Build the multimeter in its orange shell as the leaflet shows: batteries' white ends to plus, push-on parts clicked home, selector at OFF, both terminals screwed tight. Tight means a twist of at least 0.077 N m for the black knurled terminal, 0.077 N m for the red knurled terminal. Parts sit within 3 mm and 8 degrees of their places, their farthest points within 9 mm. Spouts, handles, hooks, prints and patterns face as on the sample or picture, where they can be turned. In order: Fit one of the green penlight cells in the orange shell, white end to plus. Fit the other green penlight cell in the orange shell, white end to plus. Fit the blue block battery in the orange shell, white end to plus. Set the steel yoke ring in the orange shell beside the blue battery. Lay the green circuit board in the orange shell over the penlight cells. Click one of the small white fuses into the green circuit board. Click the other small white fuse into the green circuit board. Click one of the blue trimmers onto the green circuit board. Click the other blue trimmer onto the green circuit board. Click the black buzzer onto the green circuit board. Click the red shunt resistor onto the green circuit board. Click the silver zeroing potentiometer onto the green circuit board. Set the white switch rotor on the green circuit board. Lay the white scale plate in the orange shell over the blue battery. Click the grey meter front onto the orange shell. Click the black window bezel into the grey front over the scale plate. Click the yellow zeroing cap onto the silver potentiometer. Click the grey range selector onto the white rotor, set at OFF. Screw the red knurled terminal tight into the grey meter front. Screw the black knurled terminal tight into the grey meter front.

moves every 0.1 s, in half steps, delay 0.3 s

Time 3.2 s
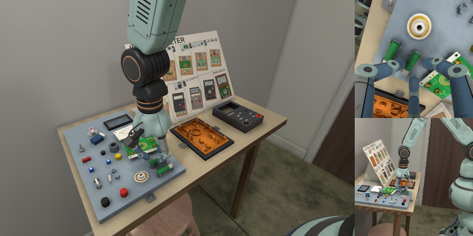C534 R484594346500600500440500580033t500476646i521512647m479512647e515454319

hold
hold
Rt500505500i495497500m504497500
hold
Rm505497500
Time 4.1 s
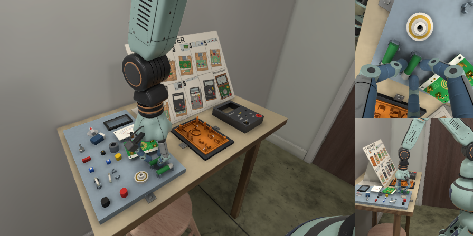C534 R484596346500600500440500580023t500479647i516509647m483510647e514456320

Ri495497500m505496500
Ri495497499m506496499
Ri499499499m506496499
Rm506496499
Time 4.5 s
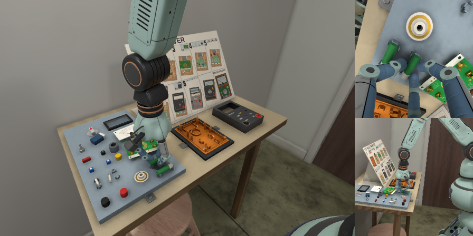C534 R483596346500600500440500580017t500478647i511506647m488508647e514456320

Rt500501500i498499499m502499499
Rt500506498i492496496m506496496
Rt500510496i487493493m511493492
Rt500512495i486491492m514491491
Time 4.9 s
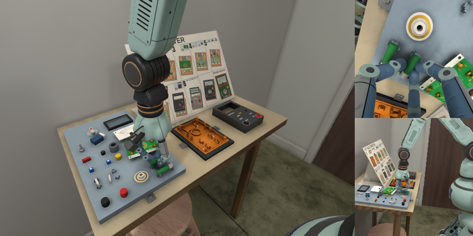C534 R483596346500600500440500580012t500478647i510506647m493505648e514456320

Ri488492492m513492491
hold
hold
R500488500m512492492
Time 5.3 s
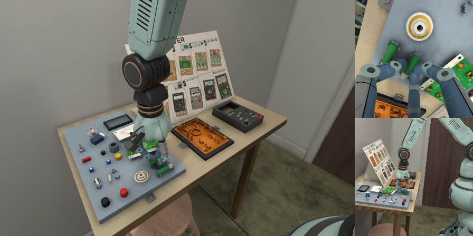C534 R483596346500600500440500580008t500480646i506504646m494504646e514456320

R503478501500508500500
R515476505501534502500
R527480511501560502500
R535486515501570502500
